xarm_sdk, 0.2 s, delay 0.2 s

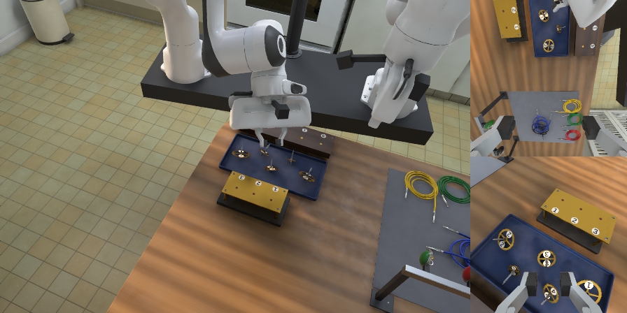R 455 -5 879, 71 22 -67, 36 -93 6, 26. L 493 185 1071, 5 -9 -99, -97 22 -7, 80. Camera 1030 2 1497, -63 -10 -77, -21 98 4
right.set_servo_cartesian([454.8, -5.1, 878.5, 174.5, -47.5, 25.0])
right.set_gripper_position(273)
left.set_servo_cartesian([493.2, 185.2, 1071.4, -175.9, -4.2, -103.1])
left.set_gripper_position(850)

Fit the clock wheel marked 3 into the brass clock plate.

right.set_servo_cartesian([455.6, -4.2, 867.0, 174.5, -49.6, 24.1])
left.set_servo_cartesian([493.3, 185.0, 1071.4, -175.9, -4.2, -103.1])
